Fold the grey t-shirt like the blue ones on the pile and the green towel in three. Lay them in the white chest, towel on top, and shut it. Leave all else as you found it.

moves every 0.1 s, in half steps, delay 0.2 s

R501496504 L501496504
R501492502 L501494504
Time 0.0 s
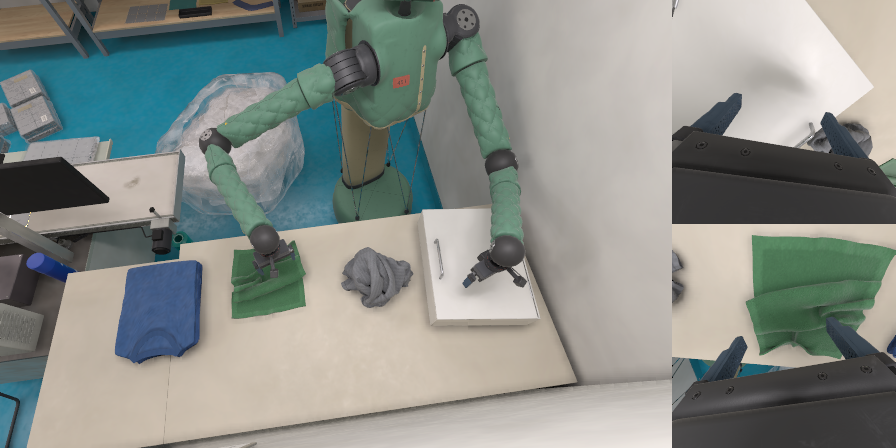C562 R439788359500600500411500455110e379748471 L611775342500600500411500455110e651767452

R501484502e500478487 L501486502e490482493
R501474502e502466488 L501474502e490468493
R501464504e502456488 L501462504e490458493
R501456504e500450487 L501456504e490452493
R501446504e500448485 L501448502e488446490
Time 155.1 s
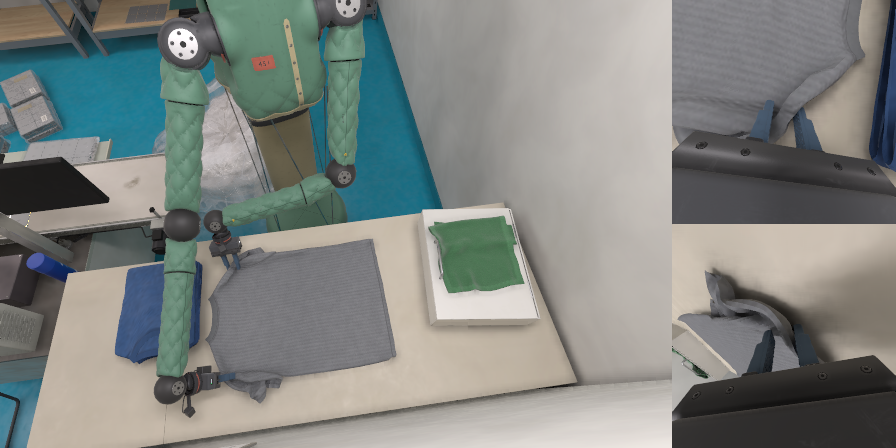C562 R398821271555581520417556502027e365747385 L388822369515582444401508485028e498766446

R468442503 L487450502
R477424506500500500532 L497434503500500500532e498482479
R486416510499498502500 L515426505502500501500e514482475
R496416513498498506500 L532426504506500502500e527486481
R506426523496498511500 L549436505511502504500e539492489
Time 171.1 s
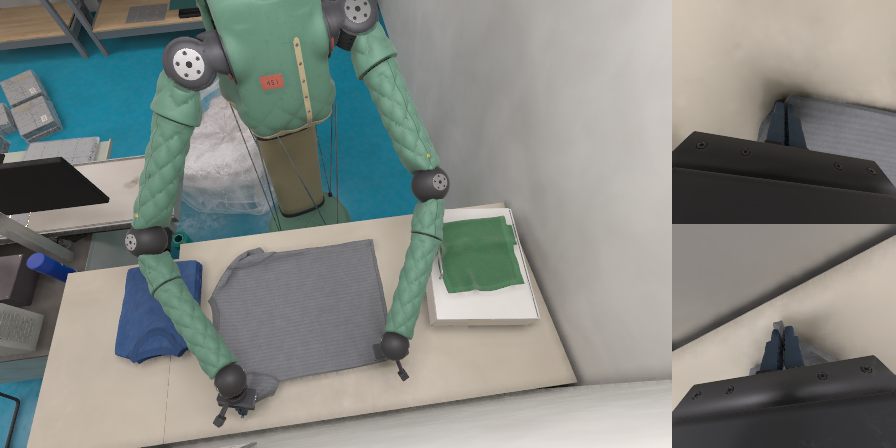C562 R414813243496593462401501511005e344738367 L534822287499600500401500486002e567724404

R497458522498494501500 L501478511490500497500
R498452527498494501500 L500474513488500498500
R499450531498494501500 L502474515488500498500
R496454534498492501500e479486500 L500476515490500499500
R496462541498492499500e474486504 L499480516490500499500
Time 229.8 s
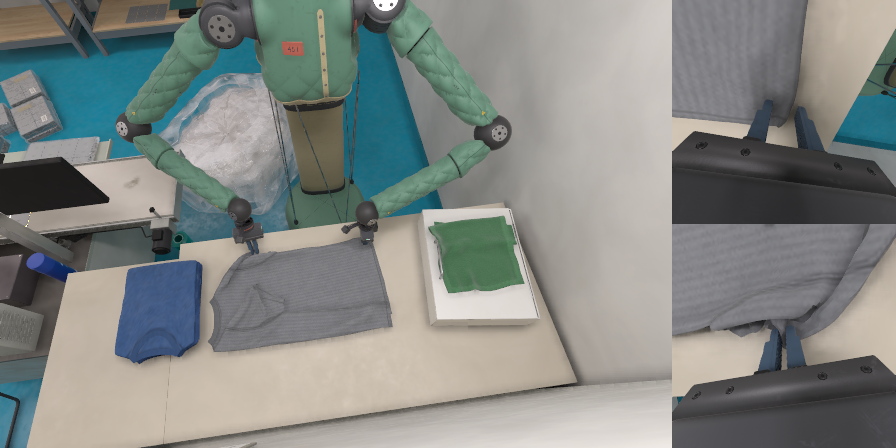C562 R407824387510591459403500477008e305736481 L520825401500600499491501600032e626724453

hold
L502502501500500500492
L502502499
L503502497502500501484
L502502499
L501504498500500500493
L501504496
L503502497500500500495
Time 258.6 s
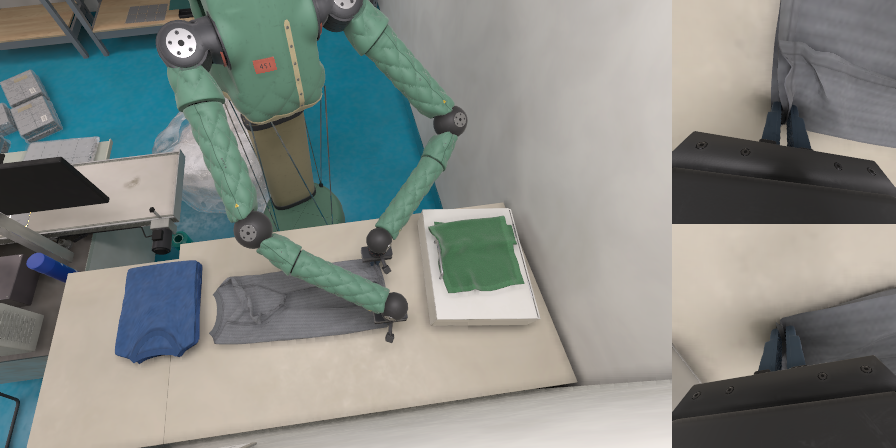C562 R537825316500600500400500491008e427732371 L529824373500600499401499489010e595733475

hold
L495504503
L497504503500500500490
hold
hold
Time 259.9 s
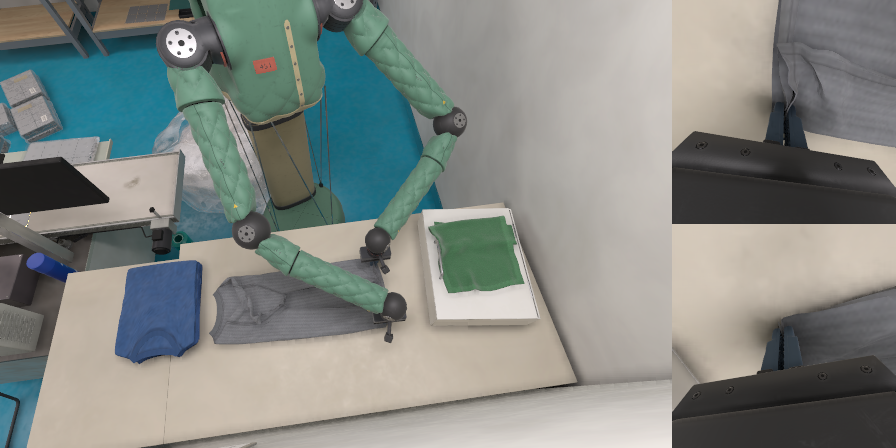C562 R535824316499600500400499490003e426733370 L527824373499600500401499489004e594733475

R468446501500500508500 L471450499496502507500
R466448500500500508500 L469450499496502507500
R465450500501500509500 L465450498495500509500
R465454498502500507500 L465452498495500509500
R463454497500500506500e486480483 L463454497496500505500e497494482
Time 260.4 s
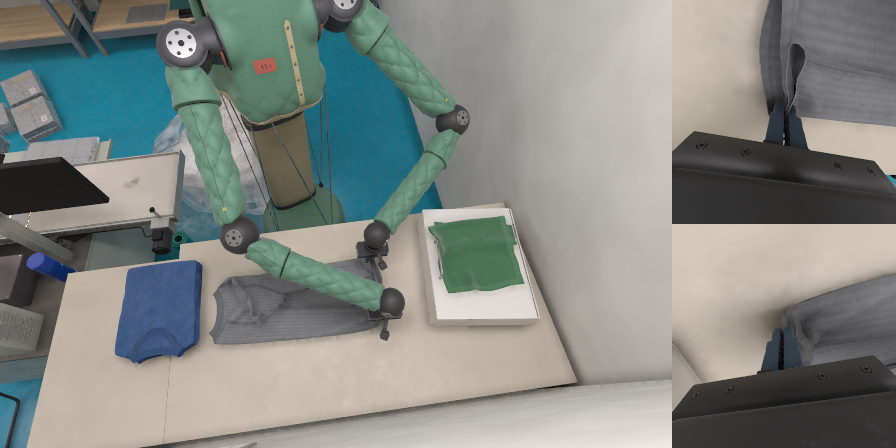C562 R528812316491600498401491490003e418729365 L521812372492600497401492491004e596731476

R461454498e482480482 L461456497497500503500e494492477
R461454498 L461456497495500503500
R459456498 L459454498
R460458500 L458458500498500499500
R461458498 L461458498496500499500
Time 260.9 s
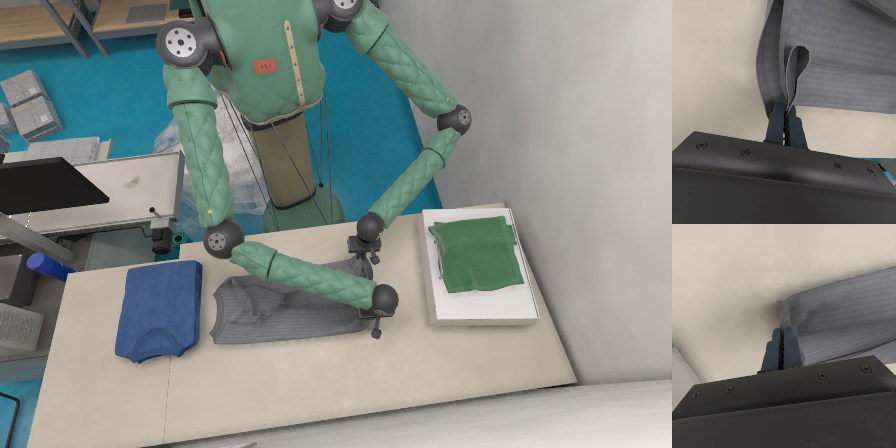C562 R518800315487599498401487490003e407725360 L512800371487599493401486491004e597729474

R459458498 L461458498
R461460498 L461460498498502499500
R467466498 L467466498498500499500
R475474499 L475474499498500501500
R487484502 L487484500
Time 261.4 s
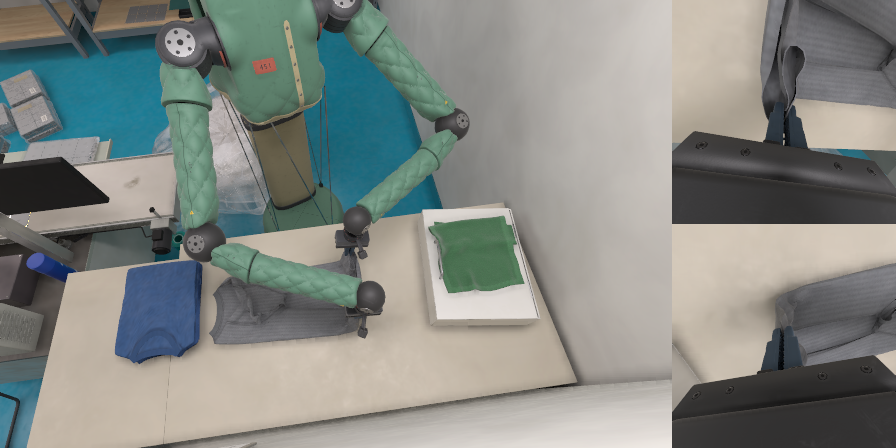C562 R508789314487599498401487490003e395722357 L501789370487599490401487492004e594729468

R497492503499500502500 L496492501
hold
hold
hold
hold
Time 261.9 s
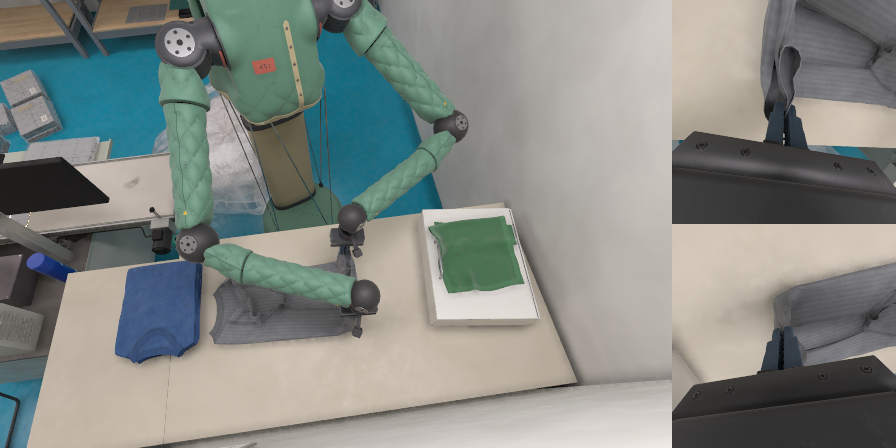C562 R504786314486599498401486490003e392721356 L498785370487599489401486492004e593729466

hold
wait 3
R505498504 L503498503 B500500499
R511498505500498500500e528496498 L509498505498498499500 B500500496
R519496508 L513498506498496499500 B499500493
R527494508500496500500 L519498508500496500500 B499500492
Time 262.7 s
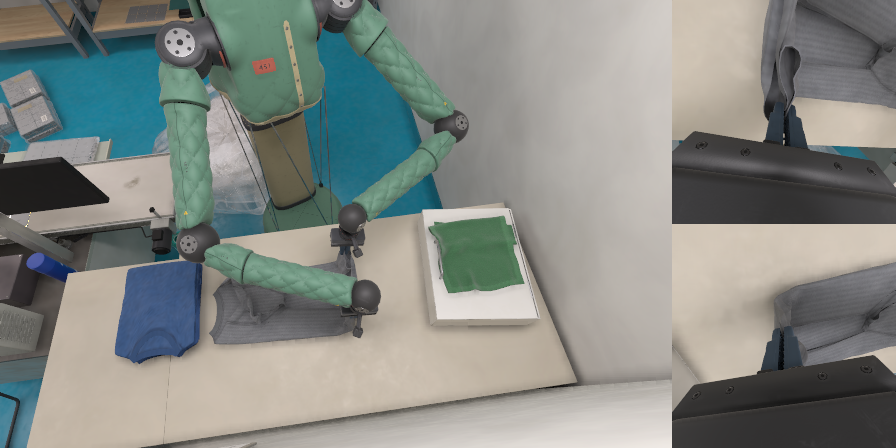C562 R505786314486599498401486490003e392721356 L498786370487599489401486492004e593729466

R532496512500496500500 L524496511500496500500e512490508 B498499490
R536498511500496500500 L528496513500496500500 B498499487
R541498515500494500500 L530496511500494500500 B498499485
R546496514500492500500 L534498512500494500500 B498499484
R548498515500492500500 L536498513500494500500 B498500484
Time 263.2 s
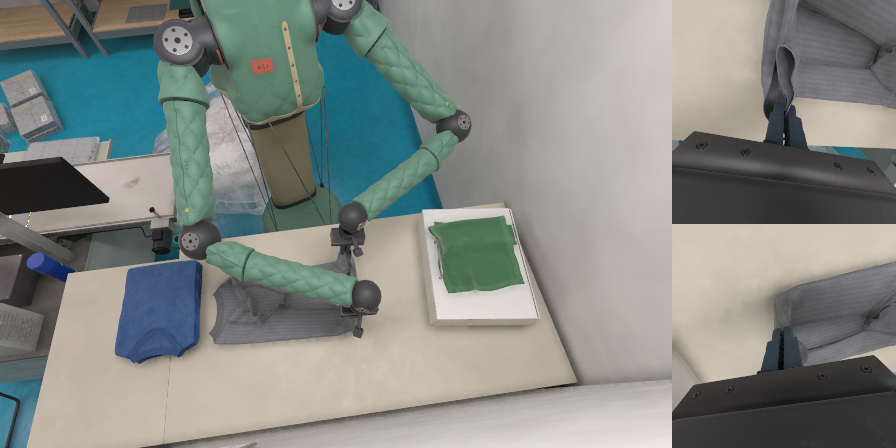C562 R505786314486599499401486491003e393720358 L498785370487599489401486492004e595727465

R548496515498494499500 L534498512500494500500 B498500484
R552496516498494499500e561492504 L536498513500492500500 B498499483
R544496513500494500500 L534498512501494498500 B498499484
R542496513501494498500 L530496511501494498500 B498499485
R538498514501494498500 L526496512500494500500 B498499486
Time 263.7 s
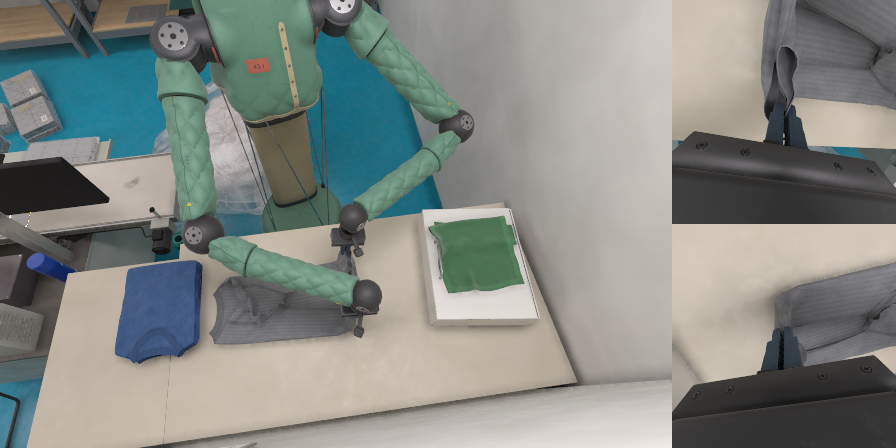C562 R505786314486599498402486490003e395720362 L499786370487599489401486491004e596726464

R534496512 L524498510500496500500 B498500488
R527496508498496499500 L520498508500496500500 B498500490
R523496507 L517498507 B499500492
R513496506500498500500 L511498505500498500500 B499500494
R507496504
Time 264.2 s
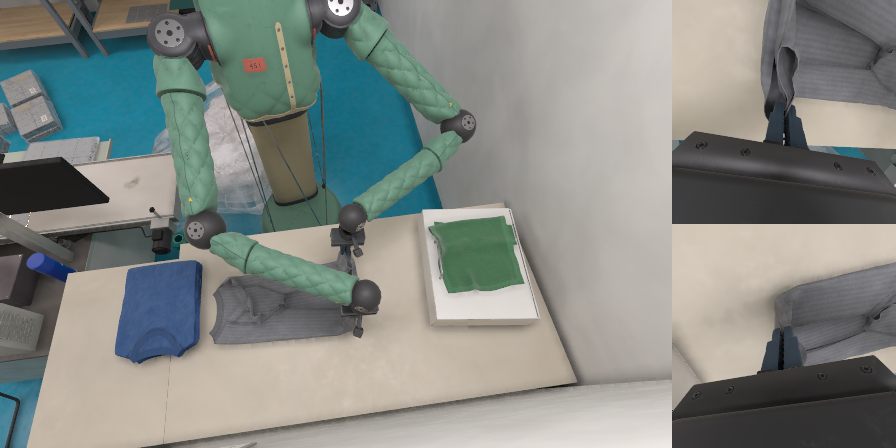C562 R505786314487599498401486490003e396719366 L498786370487599489401486492004e597724462

R503498503 L499496502 B500500498
R507496504500498500500 L503496505500498500500 B500499497
R509496505 L507496504 B499499496
hold
R499496504 L499496504
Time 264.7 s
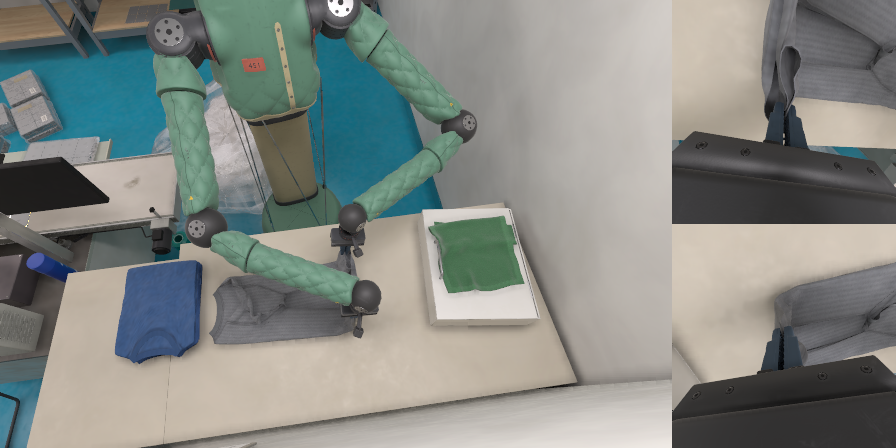C562 R505786314486599499401486490003e397719367 L498786370487599489401486491004e597723462

hold
hold
hold
hold
hold
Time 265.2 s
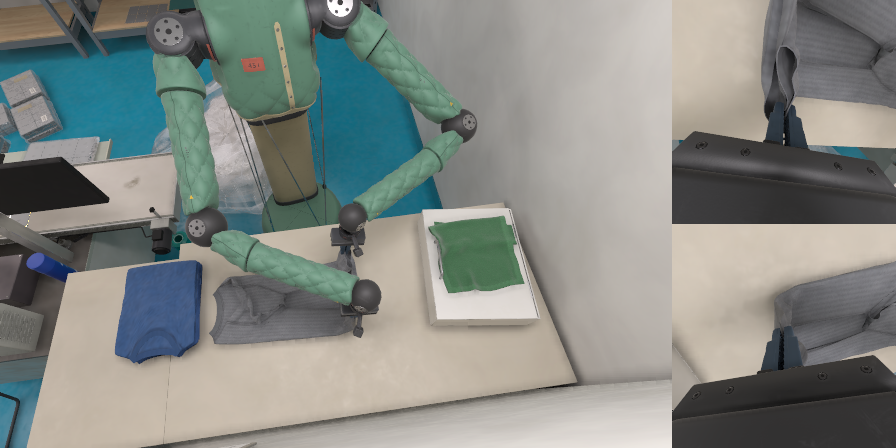C562 R505786314486599499401486490003e397719367 L498786370487599489401486492004e598723462

hold
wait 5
R483484501501500498500 L485486502499500498500
R469472499501500496500 L471472499
R455462497500500494500 L455460497499500496500
R446454498500500494500 L444454498500500494500
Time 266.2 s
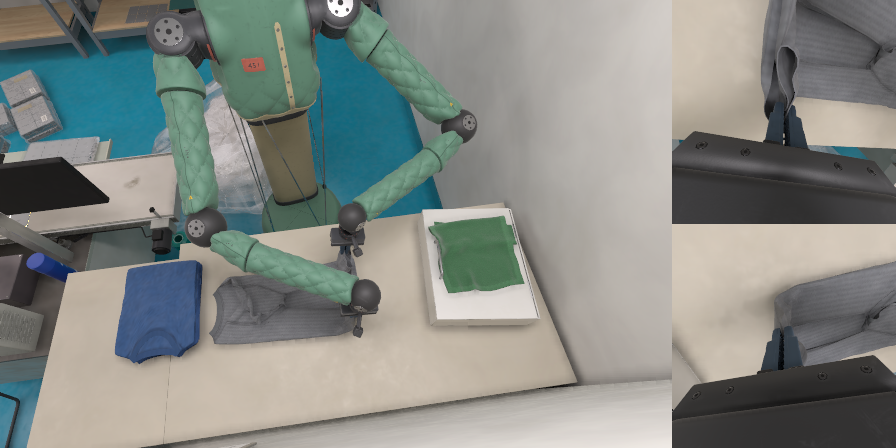C562 R504785314487599499401487490003e395719367 L497785370488599489401487492004e597723461

R442450497502500494500 L442452497499500491500
R444450498502500494500 L442450497499498491500
R444448498502500494500e452484492 L442448497498498493500
R445448496500500494500 L444450498498500493500
R443448495500500494500 L444450498498500493500e457488441
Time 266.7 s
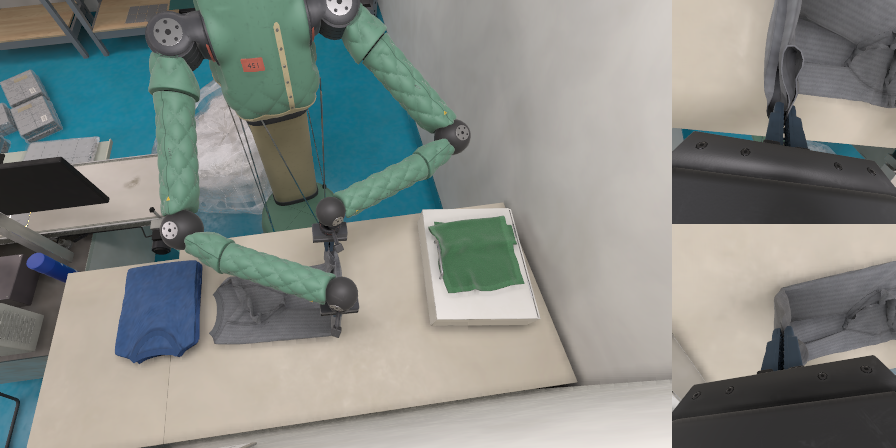C562 R490773312493600499401493490003e378717365 L484773369494599488401493491004e589723449

R442452497502500492500 L442452497498500493500e454486440
R440456496502500492500 L439456496498500493500e449490442
R438466498503500490500 L436464497498498493500
R436476497504502487500 L436476497494498492500
R434488497507502483500 L434488497490500491500
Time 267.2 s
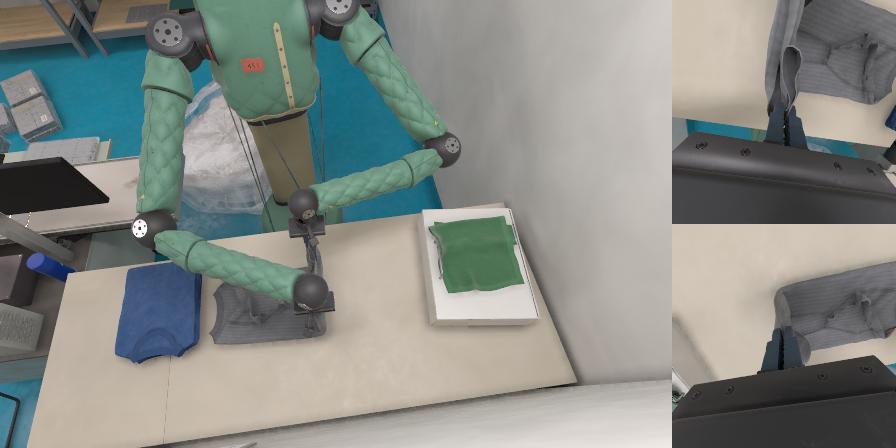C562 R475760310499600500401499490003e360713364 L468761367500599486400499491004e578721434

R434496497508500481500 L432498496488498490500
R434506497506500481500 L432504496490498491500
R436516497505500485500 L436516497492500493500e440506465
R440526498506500487500 L442524497492498493500
R446532498504502489500 L446534498492498493500
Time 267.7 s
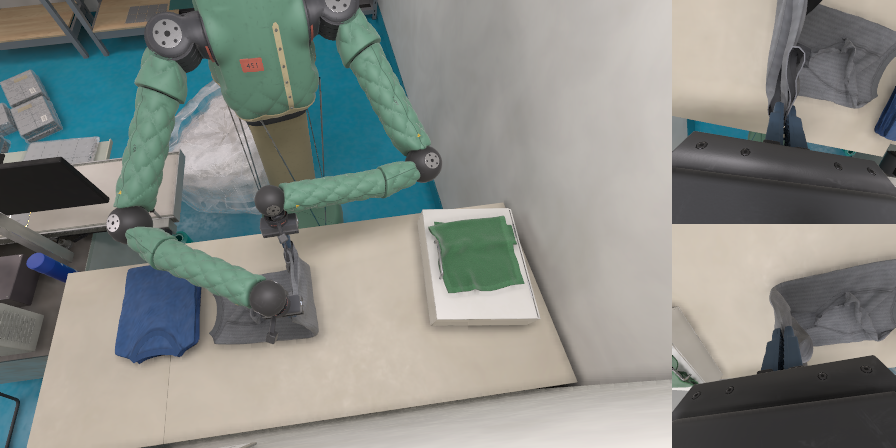C562 R457758309515599505402515491003e340716371 L450758365509597479401506489004e561722421

R446538498504502489500e461514524 L446538498494498494500
R446540498504500489500 L446540498493498496500
R445540496504500489500 L444540498491500495500
R446542498504502489500 L444540499492500493500e440514484
R446540498504502489500 L446540500494498494500e438512483
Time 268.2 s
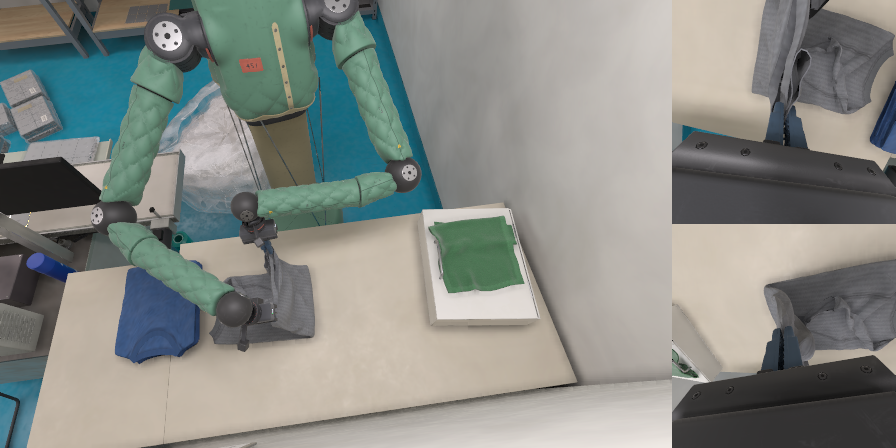C562 R440768307526596509404527492003e325720379 L434768363515595473402512486004e545727415

R448540499504500489500 L446540498493498496500e437514487
R446542498504502489500 L449542497493498496500e436516491
R450542499504502489500 L451542497494498494500e437516493
R450544499505502489500 L450544499493500496500e437518495
R453546498505502489500 L452546500495498496500e438518498
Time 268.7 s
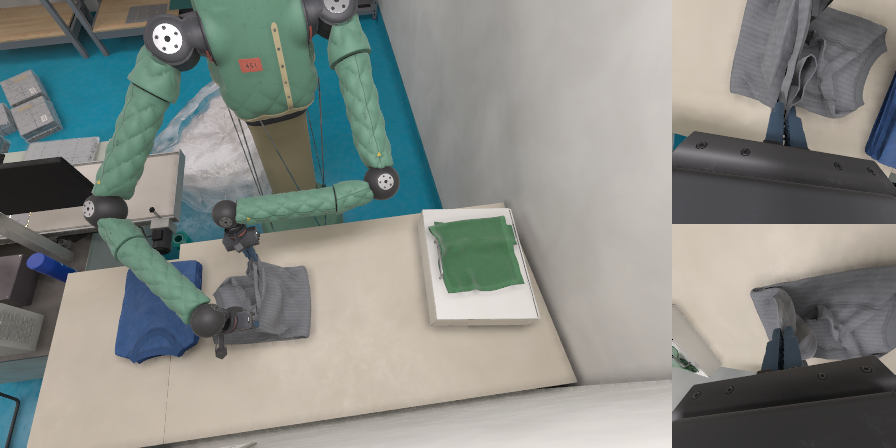C562 R425781306537592513408538495003e314724387 L418781362521592467403516484004e529731411

R453548498505502489500 L452550500495498496500e435518499
R453548498504502489500 L453546498493500496500e435516499
R453548498504502489500 L453548498493500496500e434516503
R454548499505502489500 L452548500495498496500e432516504
R454546499505502491500 L452546500495498496500e431514506
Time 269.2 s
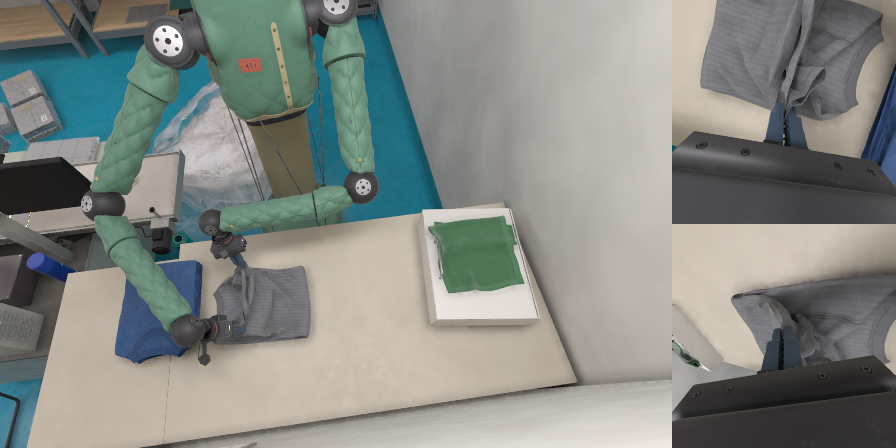C562 R411795304547587517412548498003e308728395 L404795360526589462404520482004e512736411

R460540500502500492500 L461538498e440512505
R473526500502500494500 L473526500496500499500
R487512500 L489512503
hold
R501494502500500500500
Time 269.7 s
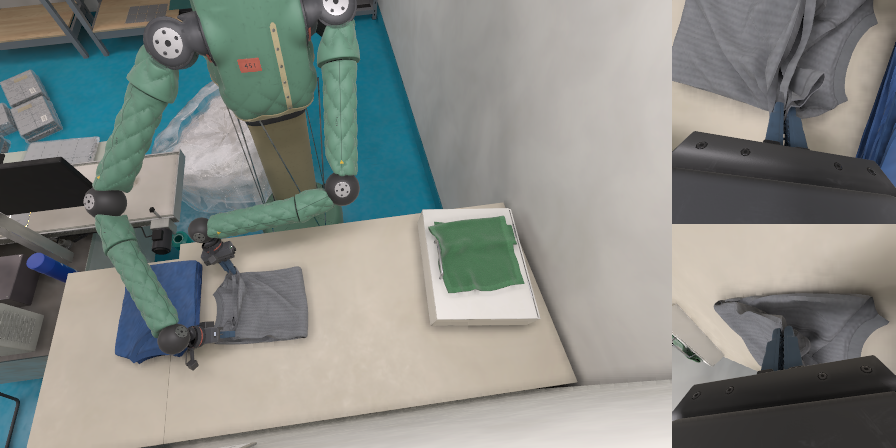C562 R400807303554582520417555501003e307732399 L393807359529586459405522480004e498739412

hold
hold
hold
hold
hold
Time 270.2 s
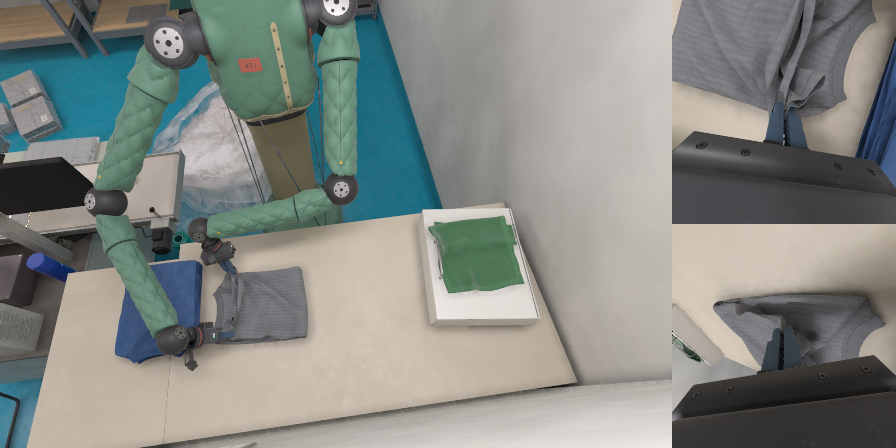C562 R399807303555581520417555502003e307732399 L392807359529586459405522480004e498740412

R503496503
hold
R499500502 L499500502
R491508501499500504500 L493508502501498498500
R484518504498500508500 L487518502
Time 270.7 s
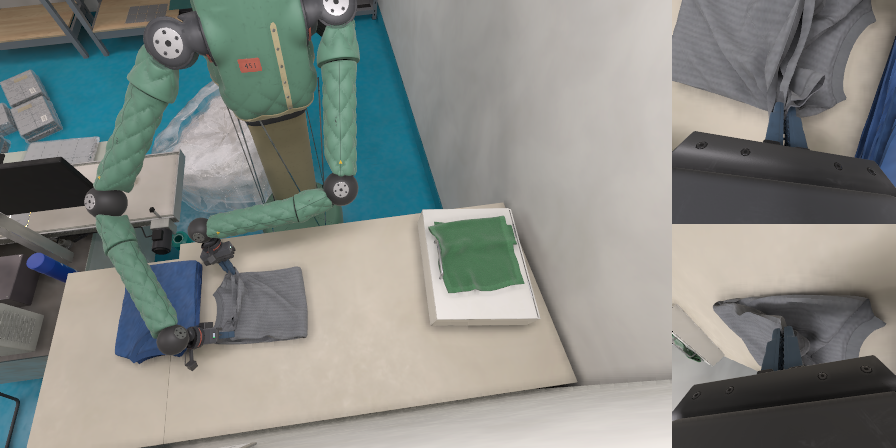C562 R399807303555581520417555502003e307732399 L392807359529586459405522480004e498740412

R479524502495498509500 L482526503502498499500
R476528503495498511500 L480530502
R476530503496498511500 L479530502502500499500
R478528504496498511500 L481528500502500499500e456502505
R482522503497500510500 L485522502502500499500
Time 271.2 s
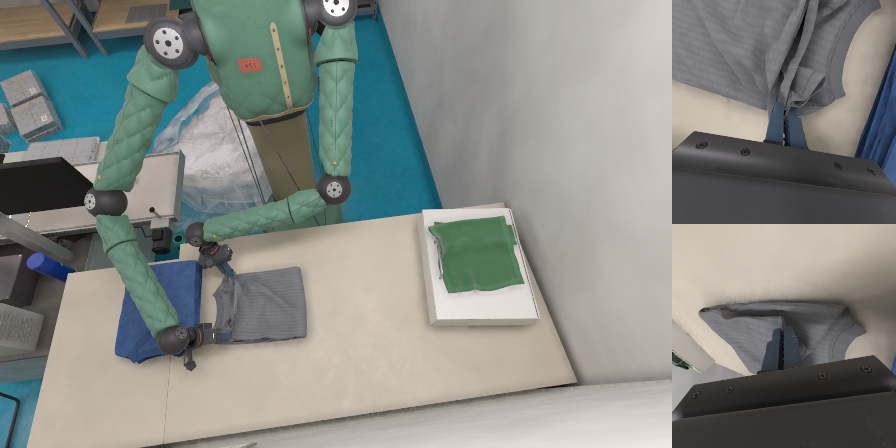C562 R395814303549585518413550499003e306732400 L388814359531587461405524479004e491742414

R487512502498500506500 L491512503
R493504502499500504500 L497504503
hold
hold
L501498502500498500500
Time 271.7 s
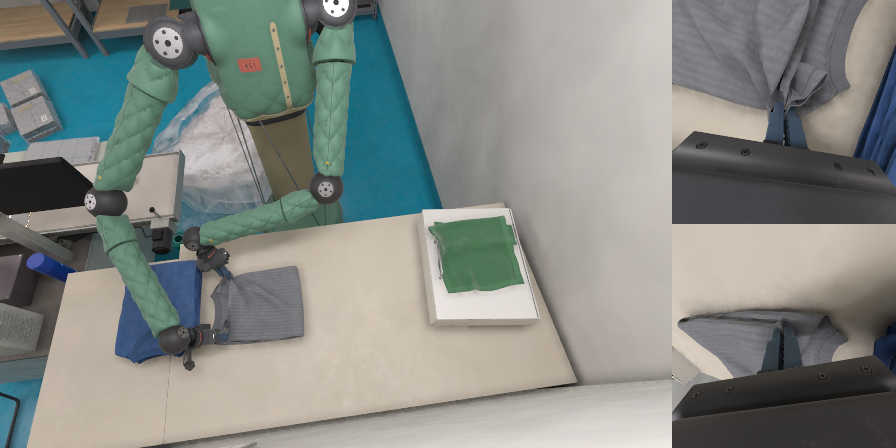C562 R390819303543589517410544498003e306732400 L385819359532587462406525479004e486743415

hold
R503496503
hold
L501496502
hold
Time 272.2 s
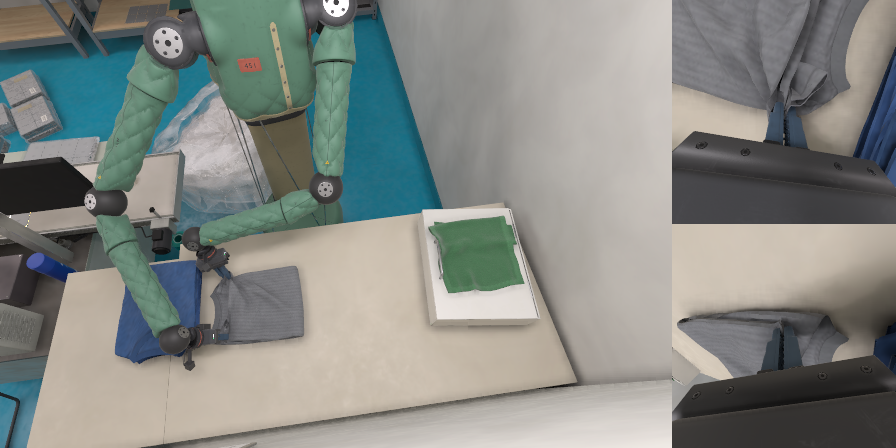C562 R390819303543589517410544498003e306732400 L384819359532587462406525478004e485743416

hold
hold
R500494500500500500517 L501494502500502500516
R500490500 L503492503
hold
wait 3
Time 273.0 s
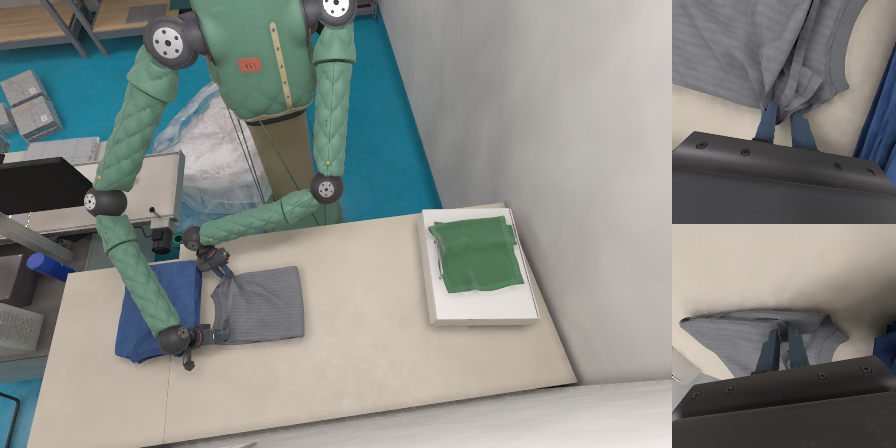C562 R390819303543589517410544498020e306732400 L385819359532587462405525479020e486743415

hold
hold
hold
L503496503
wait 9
R489490501498498499500 L489494503
R477484499498498499510 L474488503499500502510
R473472494502500501500 L468474509
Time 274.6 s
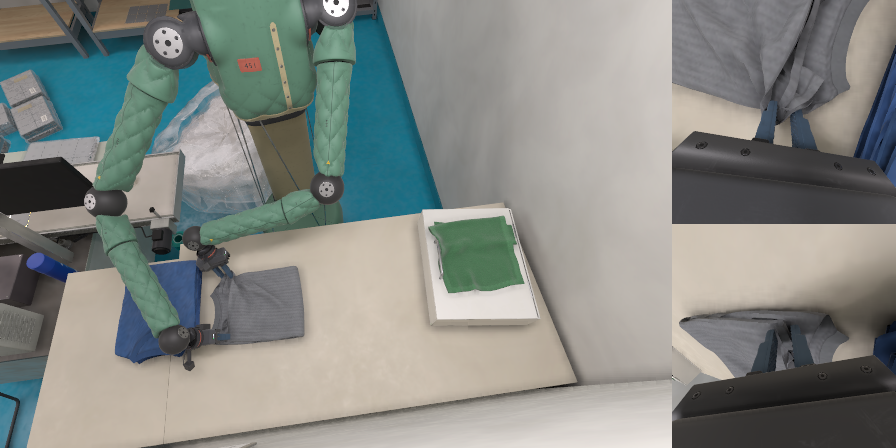C562 R390819303543589517410544498020e306732400 L385819359532587462405525479020e486743415

R480462492504500501520 L471462512500500500520
R491452489504500501500 L484454512e483484488
R505450491504500501500 L498452514501500502500e498484487
R519452493501498504500 L513452512506502506500e518488489
R530454497498498508500 L527454508510502509500
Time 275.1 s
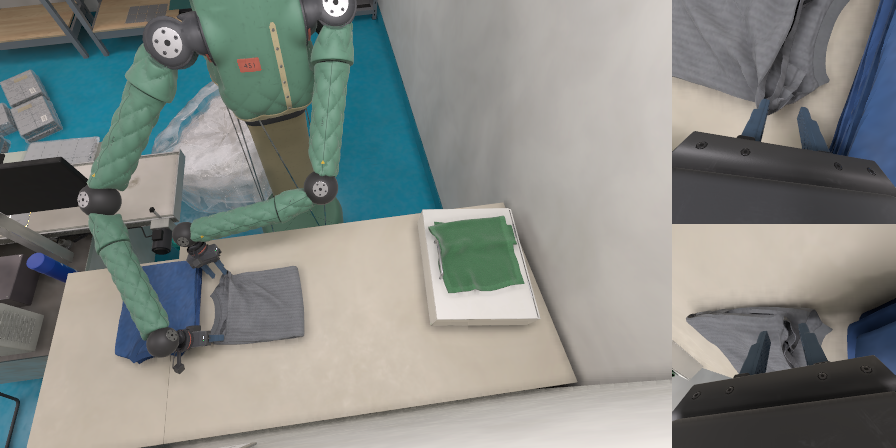C562 R385811301542589519410543498040e304728399 L378812360531587462405525479040e481741414

R538456499495498509500 L536458507511502512500
R543458503495500511500e521488473 L540460506513504512500
R543460503496500511500 L543462505514504510500
R543460503497498510500 L543460503514502510500
R545460503496498507500 L543460503513502512500
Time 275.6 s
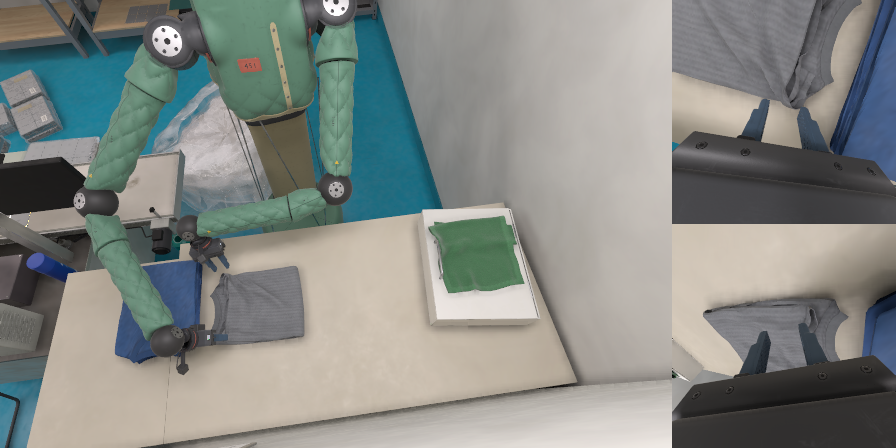C562 R393800299536592517407537496040e305724394 L385800362522593470403518484040e495740412

R543460503495498509500 L543460505513504512500e551492499
R545458503495498509500 L543460505513504512500e549490498
R546458501495498509500 L541460502511502512500
R537468503498500508500 L534468504510502509500
R527474502498500506500 L526476504508502507500
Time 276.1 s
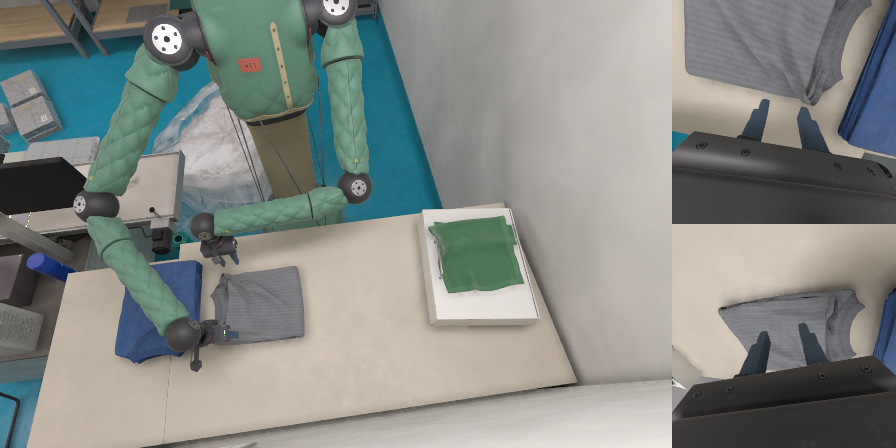C562 R405789299528595514404529493040e309721389 L396789363510598481401508488040e511739413

R511486504 L513486504
R503492503
hold
hold
hold
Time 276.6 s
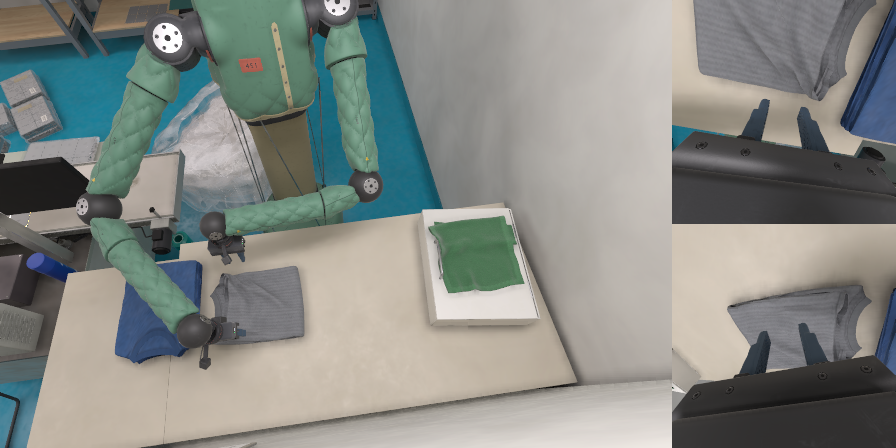C562 R411785299523596512403524493040e312720386 L402785363505599487401503490040e518739414

hold
hold
R503496503
L501496502
hold
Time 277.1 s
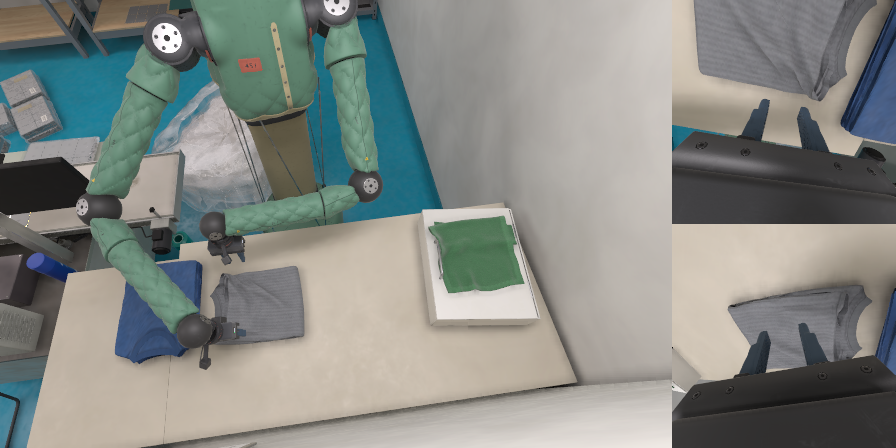C562 R411784299523596512403524493040e312720386 L402785363505599487401503490040e518739414

R501496502
hold
B501502504
B503507517
B506515534
L510498501 B508522548
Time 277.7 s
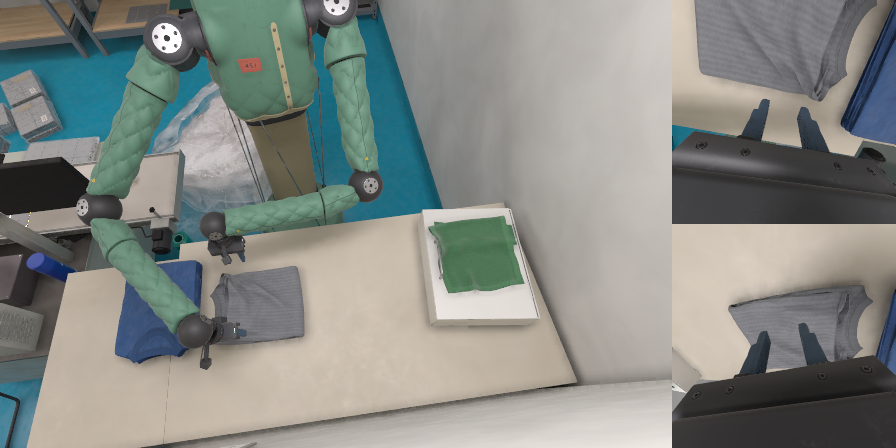C562 R412784299523596512403525492040e314720385 L403785363505599487401504489040e519739415

B510526557
B511527562
B510526559
B509523552
B506516537
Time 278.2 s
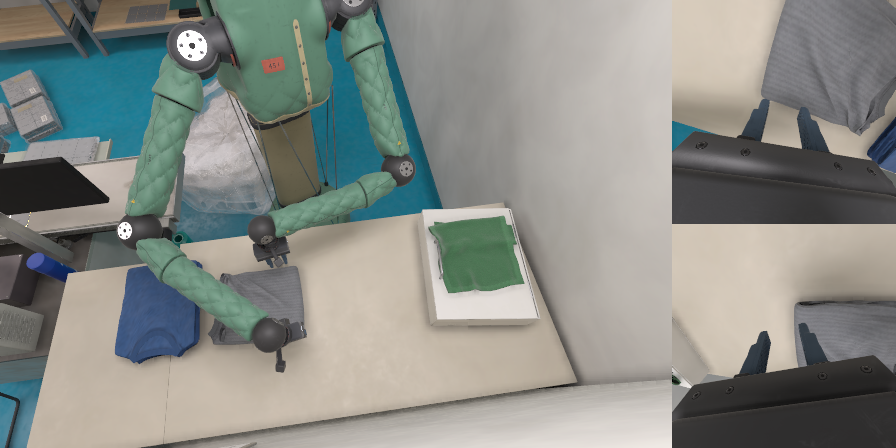C562 R467785299520597517406524475040e353720365 L446785360507599488404503471040e550739432

B504509522
hold
hold
hold
hold
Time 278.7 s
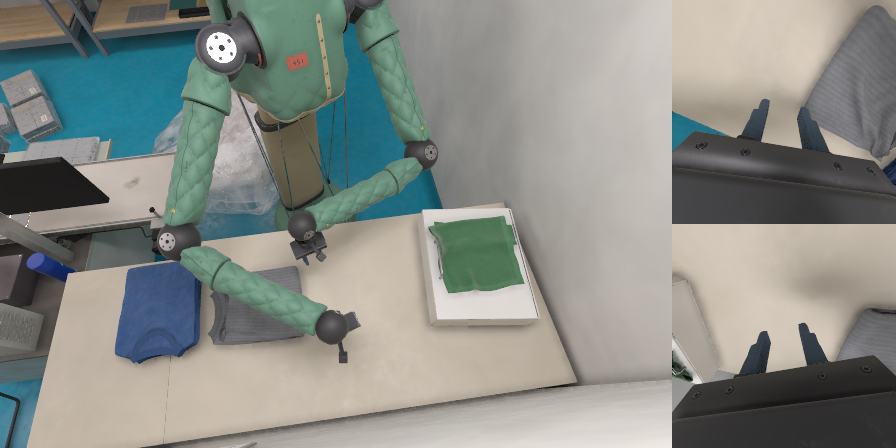C562 R499784304518597519410524464040e378720357 L471784362508599488408503460040e566739445

L511496505
hold
hold
hold
hold
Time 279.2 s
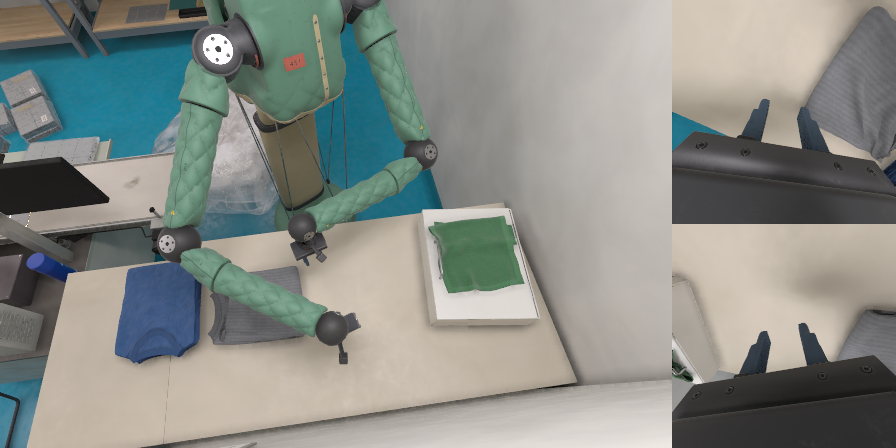C562 R500784304518596519410524464040e379720356 L472785362508599489408503460040e567739446

R501496502 L503496503500500500503
R513492506498496501500 L525492501500496500500
R525488508495492503500 L551488499499492502500
R538484512494488505500 L576484496499488502500
R544484513493486504500 L593480497501486502500
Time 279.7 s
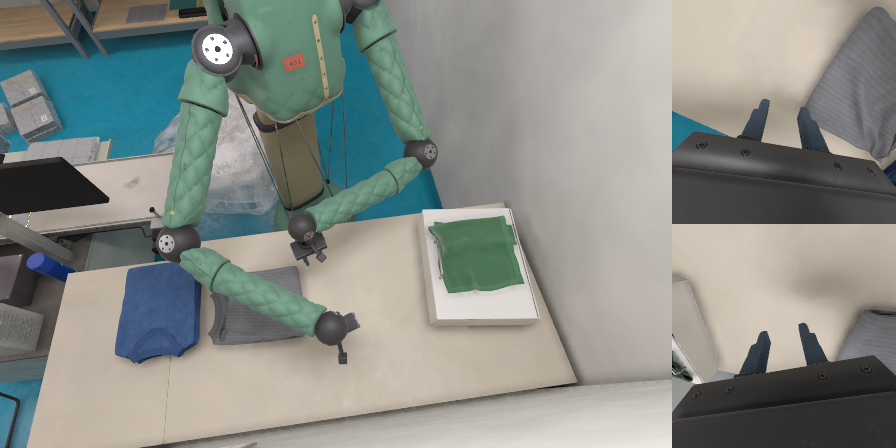C562 R500784304518597518410524463040e380720356 L473784362509599489409504459043e568739446

R545482512493484504500 L595478496501486502500e552484522
R543480511493484504500 L594478495500486500500
R543480509492484506500 L597478492500484500500
R545482512492484506500 L598480494501484502500
R545482512493484504500 L600478495501484502500
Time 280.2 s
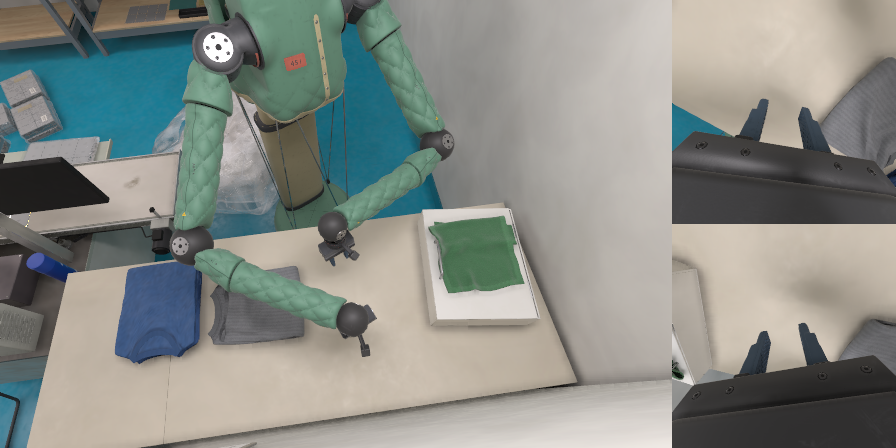C562 R511780306512598514416518450040e390719354 L497780360508599490415502448043e582736454

R546480512493484504500 L600478495499484502500e545480524
R547480510493486504500 L598478494500484500500e542478521
R548482513493484504500 L600478495502484501500e539480522
R545482512492484506500 L595480496501486502500e533482521
R546480512492484506500 L598480494499484502500e533482521
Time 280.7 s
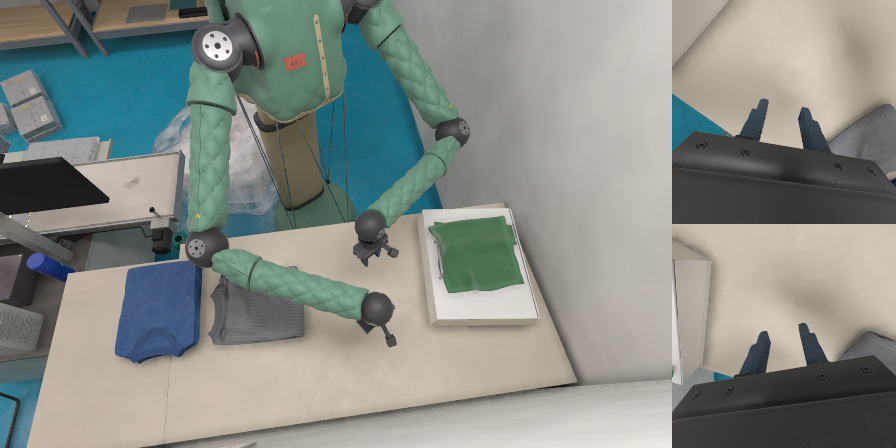C562 R524776309506599509424510436040e402717351 L525774358508599492424501436043e596732463

R547480510491486503500 L596480494499484502500
R546482512491484503500 L596480494500484500500
R547486517495482503500 L599484493500482500500
R554488521498480501500e570488498 L599490491500480500500
R556494523498478501500 L596496488500478500500
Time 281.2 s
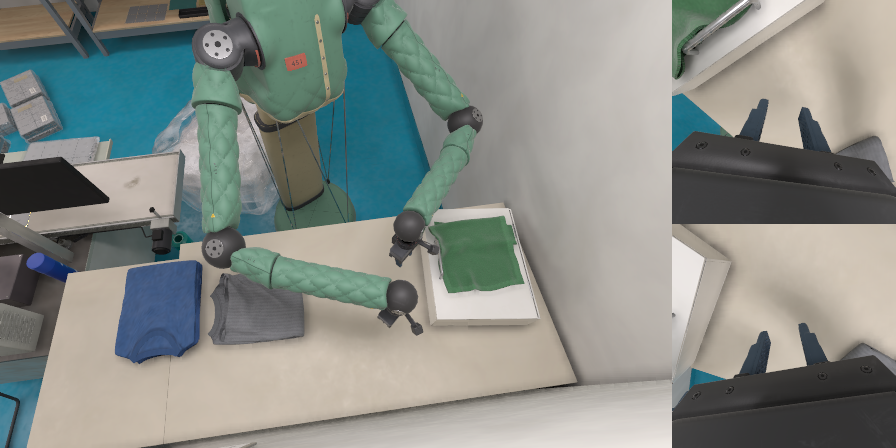C562 R536772311501600501434502425040e415715349 L551770356507600494434500425043e606727471

R559494526498474501500 L600498487499476498500
R558498530500474500500 L598502486499474498500e511484499
R560498531500474500500 L600502487499474498500
R558496528498474499500 L598502486499474498500
R558496530498474499500 L595504485499474498500
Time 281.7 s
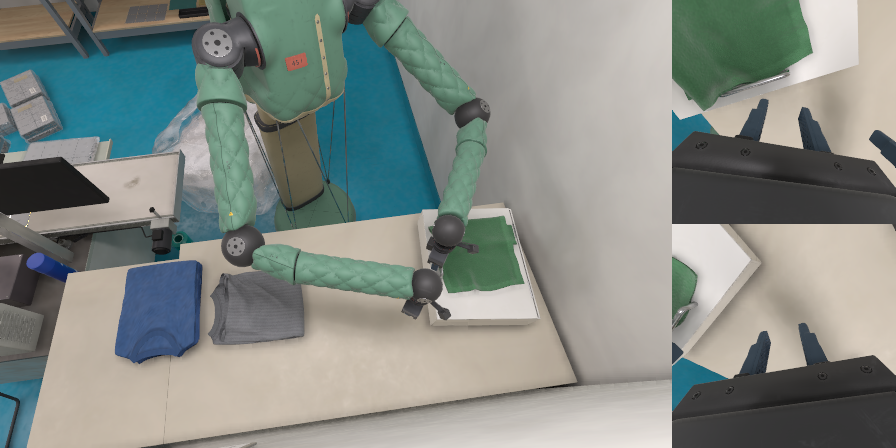C562 R552771317500600500452500412040e429712350 L579770352508600496452500412043e612723476

R556498530500474500500 L596502486499474498500
R558498530500474500500 L596500486499474498500
R558498528501476498500 L596502486499474498500e496480474
R556498528501476498500 L595502485499476498500
R556498528500474500500 L597500484499476498500
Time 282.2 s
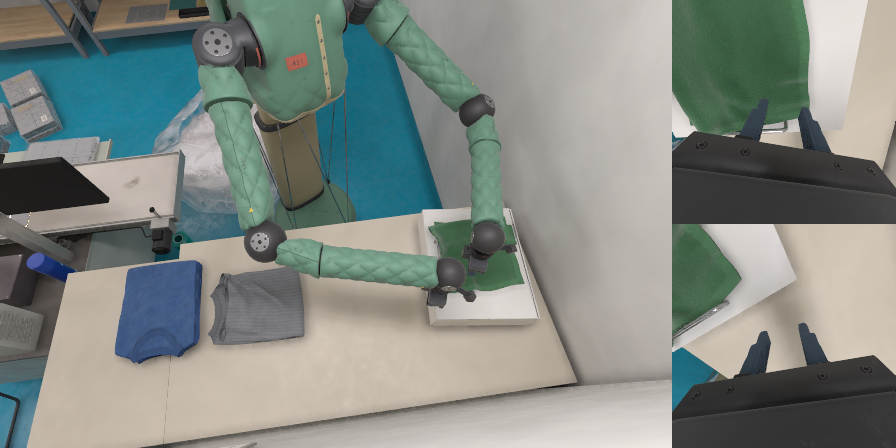C562 R569772325500600500476500403040e444711352 L607771348511599498475500403043e614720476

R556498528498474499500e580486520 L595502485499474498500
R554500527498474499500 L590504486499474496500
R551508526500476500500 L588510487499476496500
R547524525500482500500 L574524489500482500500
R540538521501488498500 L556538494499488502500
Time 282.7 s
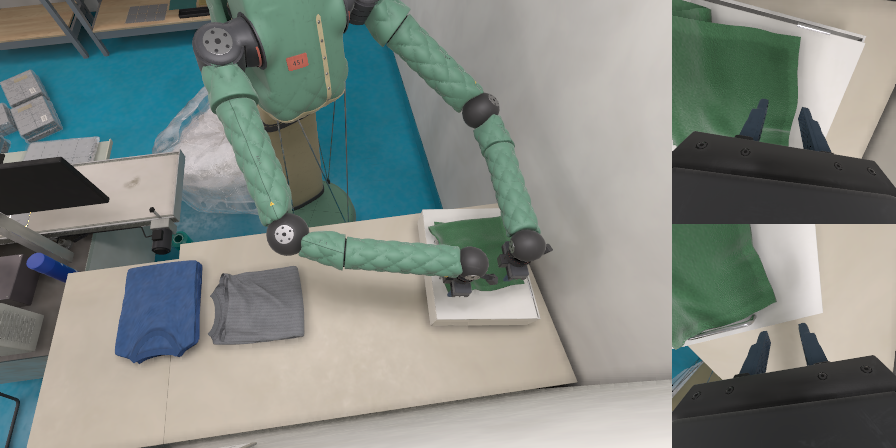C562 R585772332500600500500500400040e459709356 L634773344513599500500500400043e615715472

R526546516 L534542498498494501500
R515546511 L518540501499498502500
R505526506498500499500 L504522501499500502500
hold
R496496501
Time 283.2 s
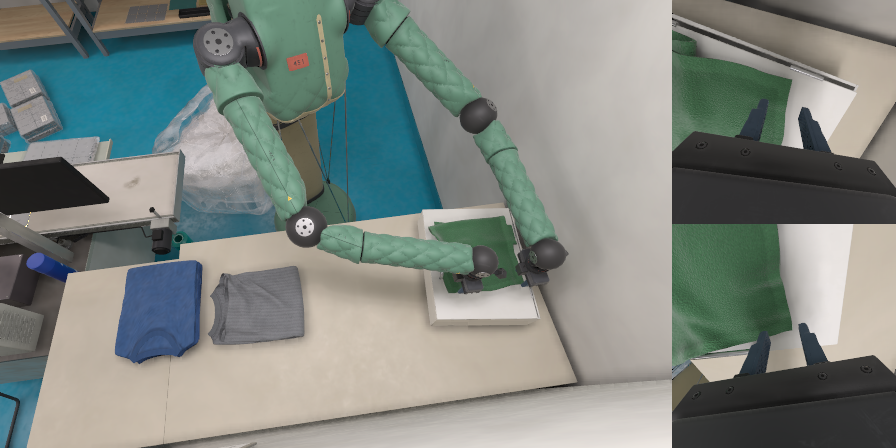C562 R595783337500600500510500400040e470712363 L649784343511599502510501401043e611715466

hold
hold
hold
hold
R494496498
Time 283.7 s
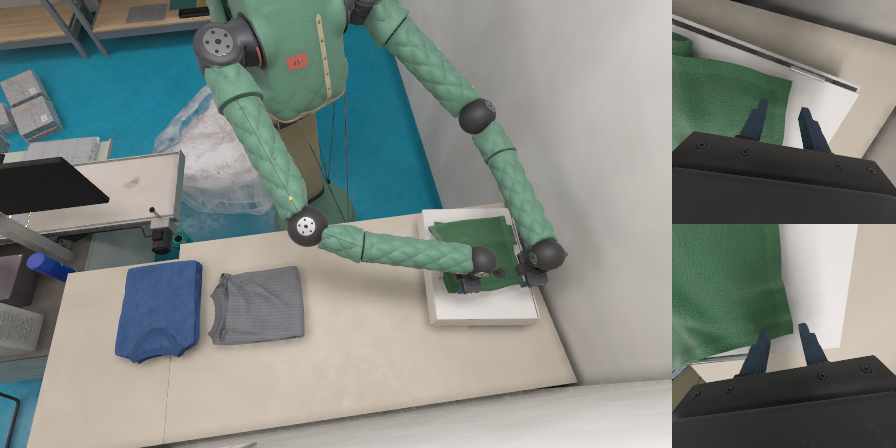C562 R595785337500600500510500400040e471713364 L649785343510599501510500401043e610715466

hold
R496496501
hold
hold
R499518502 L501518504499500502500e476492463
